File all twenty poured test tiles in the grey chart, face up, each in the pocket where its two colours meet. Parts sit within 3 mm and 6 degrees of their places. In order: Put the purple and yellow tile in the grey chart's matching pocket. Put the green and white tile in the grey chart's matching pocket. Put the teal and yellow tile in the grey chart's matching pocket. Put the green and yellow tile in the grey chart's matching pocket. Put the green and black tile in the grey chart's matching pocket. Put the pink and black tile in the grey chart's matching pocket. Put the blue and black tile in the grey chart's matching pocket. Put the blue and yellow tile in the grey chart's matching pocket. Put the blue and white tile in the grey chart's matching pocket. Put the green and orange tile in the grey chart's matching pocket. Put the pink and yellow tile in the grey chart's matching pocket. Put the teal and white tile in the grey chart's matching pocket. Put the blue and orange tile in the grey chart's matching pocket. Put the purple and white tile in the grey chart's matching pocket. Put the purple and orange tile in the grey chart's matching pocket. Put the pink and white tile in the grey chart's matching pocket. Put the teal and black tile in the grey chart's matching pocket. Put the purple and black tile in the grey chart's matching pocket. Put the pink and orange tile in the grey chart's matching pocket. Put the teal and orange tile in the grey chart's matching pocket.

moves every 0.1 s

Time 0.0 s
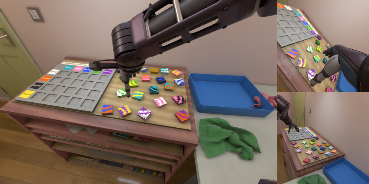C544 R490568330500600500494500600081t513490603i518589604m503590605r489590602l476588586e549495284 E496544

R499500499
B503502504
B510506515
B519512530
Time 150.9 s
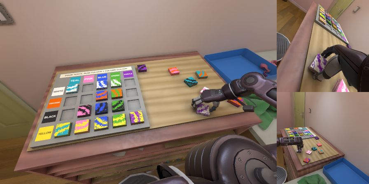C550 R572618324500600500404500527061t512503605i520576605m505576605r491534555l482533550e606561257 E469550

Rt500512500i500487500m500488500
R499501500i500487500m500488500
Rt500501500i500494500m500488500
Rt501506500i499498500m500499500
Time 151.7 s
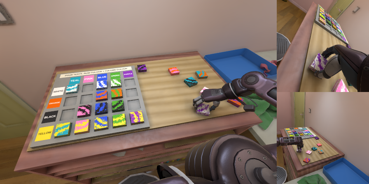C550 R572616324500600500404500527047t513510605i520569605m506569605r491534553l482533548e606561257 E469550

R496479501m499490498r500500498
R485475507499498500500r500500498l500500498
R471475514500496500500i499489499r500500498l500500498
R456480522500494500500
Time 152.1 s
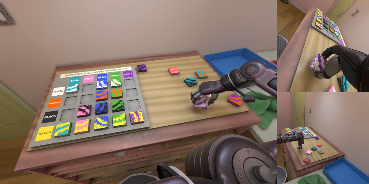C550 R565607328500600500403500524047t512509604i520568605m505568605r492534551l482533545e606558260 E469550

R447485526500493500500r500500498l500501498
R443490528500491500500e489496553
R442493528500491500500e484497556
R442495529500491500500r500501498l500501499
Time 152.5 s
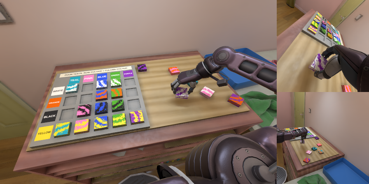C550 R544603338501600500401501513047t512509604i520568605m505568605r492534549l482534544e603555279 E469550

R441496528500492501500
R441498528500492501500
R442499528501492500500
R442501528501491500500
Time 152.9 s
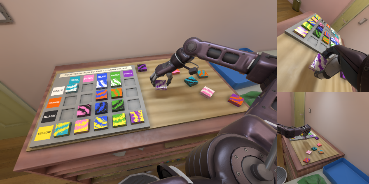C550 R522602350500600500400500502047t512509604i520568605m505568605r492535548l482535543e591553301 E469550

R442502528501491500500
R442504528500491500500e450495544
R444505527500492500500
R449507524501493500500
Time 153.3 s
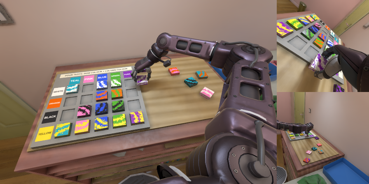C550 R500605360501600499400500490047t512509604i520568605m505568605r492535548l482535543e573552319 E469549

R456509520501494501500
R466509516501495501500e463504518
R474510512501496500500
R485508507
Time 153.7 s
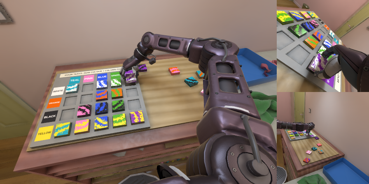C550 R488608367500600500401500483047t512509604i520568605m505568605r492535548l482535543e557553327 E469550

R492507502501499500500
R498504500
hold
hold
R499499499500500500500
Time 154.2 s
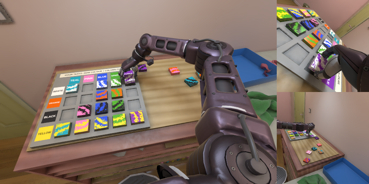C550 R487610367500600500401500483047t512509604i520568605m505568605r492535548l482535543e554554327 E469550

hold
hold
R500505499
R501509499
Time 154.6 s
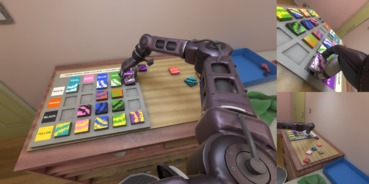C550 R487611368500600500401500483047t512509604i520568605m505568605r492535548l482535543e554555328 E469550

R501511499
R500509499
R499506499
R499504498
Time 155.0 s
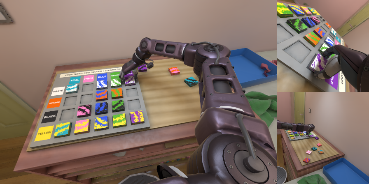C550 R487614368500600500401500483047t513509604i520568605m505568605r492535548l482535543e554556328 E469550

hold
R500502499
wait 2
R500502500t500510499i500495499m500496499r500501500
R500503500t500499500i500499500m500499500r500500499
Rt500498500i500502500m500502500r500499500
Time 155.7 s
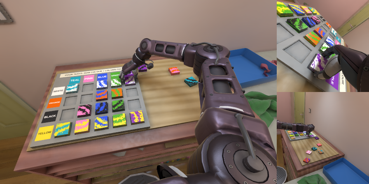C550 R487615368500600500401500483049t513507604i520569605m505569605r492535547l482535543e554557328 E469550

Rt500496500i500504500m500504500r500499500
R500500499t500494500i500508500m500507500r500500502l500500501
R499497499i500509500m500507500r500499503l500499503
R499490499i499508500r500500506
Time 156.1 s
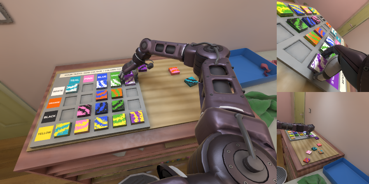C550 R487614368500600500401500483062t512502604i520577605m505576605r492534550l482534545e554557328 E469550

R502482498t500499500i500502500l501499504
R516478495500503500500t500501500i500499500m500500501r500500503l501499503
R532478491500507500500i500498500r500500502l500499503
R549482488500510500500i500498500m500499500r500500502
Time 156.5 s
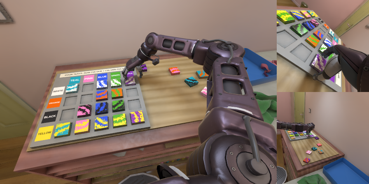C550 R495607366500600500401500489062t512502604i520577605m505576606r492534554l482533549e561554325 E469550

R557487485500512500500
R561492485500513500500l500500501
R562494484500513500500
R561495485500513500500
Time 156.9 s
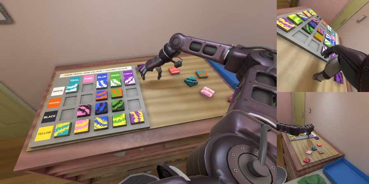C550 R518604360500600501400500506061t512502604i520576605m505576605r492534555l482533550e580553313 E469550

R561496485499513500500
R561498485499513500500
R561499485499513500500e530504457
R561499485500513499500e526506456
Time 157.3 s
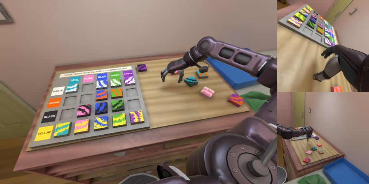C550 R542603355499600500403499523061t512502604i520576605m505576605r492534555l482533550e595553296 E469549

R561499485500513499500e522508457
R561500485500513499500
R561501485499513500500
R561502486499513500500
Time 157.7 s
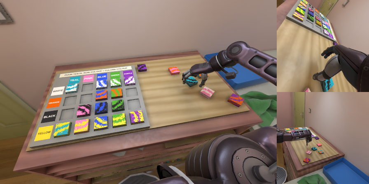C550 R566603349499600500408500540061t512502604i520576605m505576605r492534555l482533550e603555280 E469549

R561502486500512500500
R561503486500513499500
R561504486500513499500e505505477
R561505486500513499500e503508480
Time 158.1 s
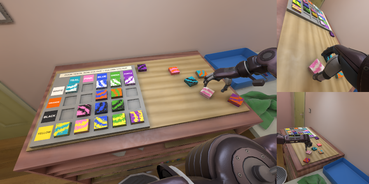C550 R590604343499600500416499555061t512502604i520576605m505576605r492534555l482533550e605557268 E469550

R559506486500512500500e502503485
R553507488500511499500e501495490
R545508489499510499500
R535508492500508499500
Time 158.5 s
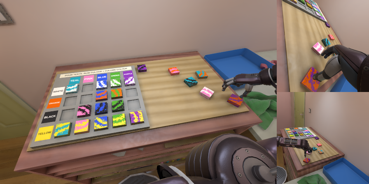C550 R610608339500600500425500566061t512502604i520576605m505576605r492534555l482533550e606557264 E469549

R527509494500506499500
R517508497500504499500
R508507498
R502504500
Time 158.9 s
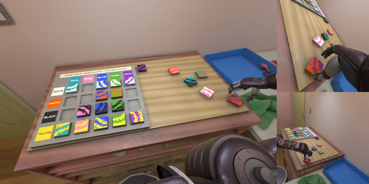C550 R616611337500600500428500570061t512502604i520576605m505576605r492534555l482533550e606559264 E469550

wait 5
R498499500
hold
R498499500
hold
hold
R498507500
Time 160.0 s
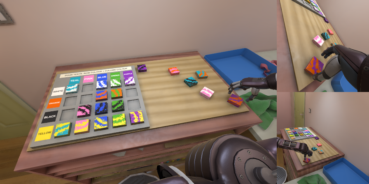C550 R616611337500600500428500570061t512502604i520576605m505576605r492534555l482533550e606559264 E469550

R498514500
R499516500
R499513500
R498508500
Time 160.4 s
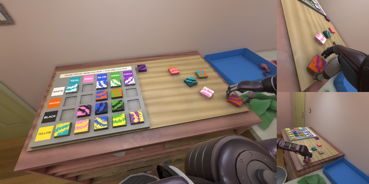C550 R616617337500600500428500570061t512502604i520576605m505576605r492534555l482533550e606561265 E469550

R498503500
hold
hold
R499500500t500513500i500488500m500488500
R499501500
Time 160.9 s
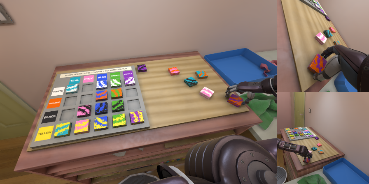C550 R616618337500600500428500570056t512505605i520573605m505573605r492534555l482533550e606561265 E469550

Rt500512500i500488500m500488500
Rt500502500i500499500m500499500
Rt501510499i499497500m500497499r500500498l501501499
Rt501518498i499494499m500494498l501500498
R498497500t501520498i499492499m500492498r500500497l501500498
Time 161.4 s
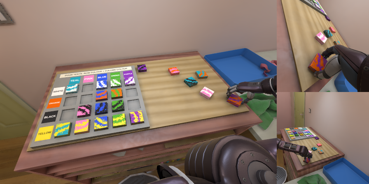C550 R616618337500600500428500570047t513509604i520569605m505569605r492534554l482533549e606561265 E469550

R498492500t501520497i499490499m500490498l501500498
R498485500r500500498l501500498
R496479500r500500498l500500498
R483476501500497500500r500500498l500500498
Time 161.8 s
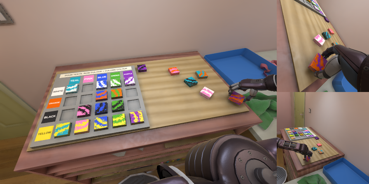C550 R615612337500600500428500570047t513509605i520569605m505569605r492534551l483533546e606560264 E469550

R468476503500494500500
R452481504500490500500r500500498l500500498
R443486505500488500500
R439491505500487500500
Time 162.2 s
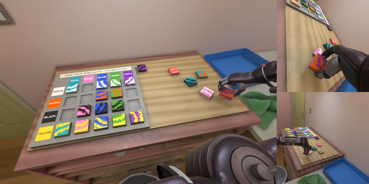C550 R598605339501600500420500560047t513509605i520569605m505569605r492534549l482533544e606556262 E469550

R438493506500487501500r500501498l500501499
R438494506500487501500
R437495506500487501500
R437496505500487500500
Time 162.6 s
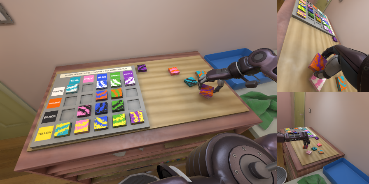C550 R574603341500600500411500545047t513509605i520569605m505569605r492534548l482534543e606555267 E469550

R438497505500487500500r499501499l500501499
R438498505500486500500
R438499505500486501500
R437500505500487501500
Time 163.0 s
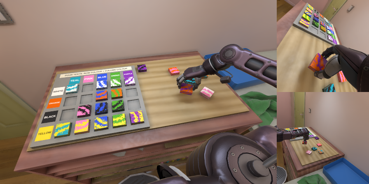C550 R551603343500600500404500528047t513509605i520569605m505569605r491535547l482535543e603553278 E469550

R437500505500487500500
R439501505500487500500
R438501505500487500500
R438502505500487501500
